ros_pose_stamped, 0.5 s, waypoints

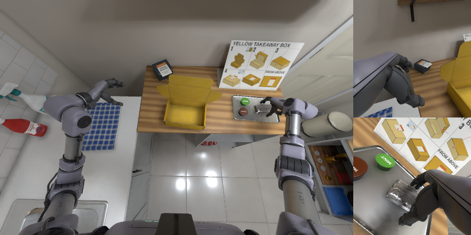R 570 -589 29, 0 0 -100, 100 6 0, 85, tips 15 -3 124, 25 97 126, 5 97 125, -11 40 66, -27 38 60. L 519 274 259, 22 -50 -84, -97 -5 -23, 79, tips 15 0 125, 25 -94 125, 5 -94 125, -15 -94 122, -38 -94 107. Base. Head 1 69. Camera 216 1 744, 36 1 -93, 2 -100 0
right_pose: {position: {x: 0.5697, y: -0.5893, z: 0.0290}, orientation: {x: 0.685, y: 0.729, z: 0.000, w: 0.000}}
right_gripper: {position: 0.0855}
right_thumb: {thumb_x: 0.0153, thumb_y: -0.0035, thumb_z: 0.1244}
right_index: {index_x: 0.0251, index_y: 0.0970, index_z: 0.1256}
right_middle: {middle_x: 0.0050, middle_y: 0.0969, middle_z: 0.1254}
right_ring: {ring_x: -0.0113, ring_y: 0.0399, ring_z: 0.0660}
right_little: {little_x: -0.0270, little_y: 0.0376, little_z: 0.0597}
left_pose: {position: {x: 0.5193, y: 0.2744, z: 0.2586}, orientation: {x: 0.672, y: -0.683, z: 0.268, w: 0.103}}
left_gripper: {position: 0.0795}
left_thumb: {thumb_x: 0.0150, thumb_y: 0.0004, thumb_z: 0.1245}
left_index: {index_x: 0.0248, index_y: -0.0941, index_z: 0.1253}
left_middle: {middle_x: 0.0050, middle_y: -0.0941, middle_z: 0.1252}
left_ring: {ring_x: -0.0150, ring_y: -0.0943, ring_z: 0.1217}
left_little: {little_x: -0.0379, little_y: -0.0936, little_z: 0.1074}
base: {forward: 0.0000, left: 0.0000, turn_left: 0.000}
head: {pan: 0.019, tilt: 1.200}

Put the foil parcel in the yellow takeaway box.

right_pose: {position: {x: 0.5697, y: -0.5894, z: 0.0240}, orientation: {x: 0.685, y: 0.729, z: -0.002, w: 0.002}}
right_gripper: {position: 0.0773}
right_thumb: {thumb_x: 0.0153, thumb_y: 0.0015, thumb_z: 0.1244}
right_index: {index_x: 0.0251, index_y: 0.0930, index_z: 0.1256}
right_middle: {middle_x: 0.0050, middle_y: 0.0919, middle_z: 0.1254}
right_ring: {ring_x: -0.0113, ring_y: 0.0399, ring_z: 0.0666}
right_little: {little_x: -0.0270, little_y: 0.0376, little_z: 0.0600}
left_pose: {position: {x: 0.5192, y: 0.2744, z: 0.2585}, orientation: {x: 0.672, y: -0.683, z: 0.268, w: 0.104}}
left_gripper: {position: 0.0797}
left_thumb: {thumb_x: 0.0151, thumb_y: 0.0007, thumb_z: 0.1245}
left_index: {index_x: 0.0250, index_y: -0.0941, index_z: 0.1253}
left_middle: {middle_x: 0.0050, middle_y: -0.0942, middle_z: 0.1252}
left_ring: {ring_x: -0.0153, ring_y: -0.0941, ring_z: 0.1217}
left_little: {little_x: -0.0383, little_y: -0.0935, little_z: 0.1076}
